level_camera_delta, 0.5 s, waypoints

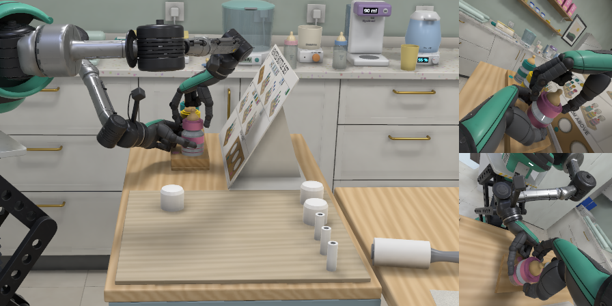R -79 526 1821, 0 100 2, -94 0 34, 58, tips 15 10 124, 24 83 125, 6 83 125, -10 40 66, -21 39 59. L -83 577 1819, 93 36 9, 9 1 -100, 49, tips 15 -15 124, 24 -80 125, 6 -80 125, -10 -43 55, -22 -42 50. Base. Camera 642, 1 32 95, 100 -2 0

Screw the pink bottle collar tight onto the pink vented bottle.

R500500500498394499501t500500500i500501500m500500500r500500499l500500500 L500500500500500500485t502479496i499511499m499511498r500500500l500500500 B500500500
